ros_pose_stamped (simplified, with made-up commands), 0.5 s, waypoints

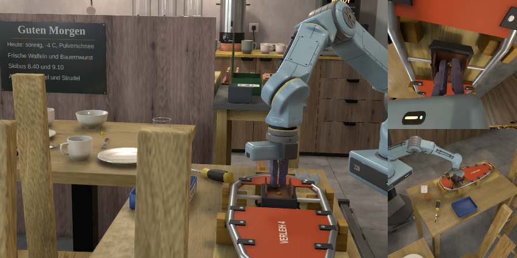R 597 324 76, 1 0 -100, -100 -5 -1, 9. Base. Camera 1077 1418 445, -25 -95 -21, -97 25 2
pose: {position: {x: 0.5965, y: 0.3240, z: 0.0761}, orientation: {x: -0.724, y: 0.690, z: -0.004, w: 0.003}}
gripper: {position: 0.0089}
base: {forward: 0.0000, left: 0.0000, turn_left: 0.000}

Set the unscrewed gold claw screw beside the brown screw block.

pose: {position: {x: 0.6010, y: 0.3221, z: 0.0772}, orientation: {x: -0.971, y: 0.241, z: -0.003, w: 0.000}}
gripper: {position: 0.0000}
base: {forward: 0.0000, left: 0.0000, turn_left: 0.001}
